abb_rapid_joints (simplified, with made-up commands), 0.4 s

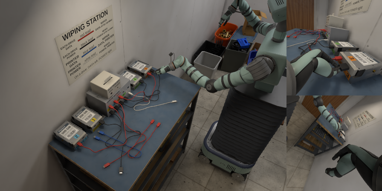R joints 32 59 10 117 130 -121 14, 421 -306 232, 16 -7 -98, 42 91 0, 19, tips 12 17 104, 12 61 105, 6 36 62. L joints 44 8 -12 66 -15 -85 161, 682 250 43, 83 1 -56, 1 -100 0, 0, tips 12 -33 103, 14 -46 105, 5 -38 53. Torso joints 288. Base. Camera 46 1397 1132, 38 -59 -71, -84 -54 0
T_ROB_R: MoveAbsJ [31.8,58.8,10.4,117.1,129.8,-120.7,13.9], v10, fine, tool0;
T_ROB_R: g_MoveTo 18.7;
T_ROB_R: Set_thumb [12.4,17.4,104.4];
T_ROB_R: Set_index [12.4,61.2,105.3];
T_ROB_R: Set_middle [5.6,36.2,62.1];
T_ROB_L: MoveAbsJ [43.7,8.1,-12.3,65.5,-15.2,-85.3,160.7], v10, fine, tool0;
T_ROB_L: g_MoveTo 0.0;
T_ROB_L: Set_thumb [11.5,-33.1,103.2];
T_ROB_L: Set_index [13.6,-46.4,104.5];
T_ROB_L: Set_middle [5.2,-37.9,52.6];
Set_torso [288.4];
Set_base [0.0,0.0,0.0];

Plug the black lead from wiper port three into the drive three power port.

T_ROB_R: MoveAbsJ [31.9,58.8,10.3,117.0,129.7,-120.7,13.9], v10, fine, tool0;
T_ROB_R: Set_thumb [12.2,16.9,104.2];
T_ROB_R: Set_index [12.3,61.0,105.3];
T_ROB_R: Set_middle [5.6,36.2,62.2];
T_ROB_L: MoveAbsJ [43.5,8.1,-12.2,65.9,-15.0,-85.6,160.4], v10, fine, tool0;
T_ROB_L: Set_thumb [13.9,-44.1,99.0];
T_ROB_L: Set_index [15.7,-33.0,98.8];
T_ROB_L: Set_middle [5.2,-37.5,52.9];
Set_base [-0.4,0.0,0.0];
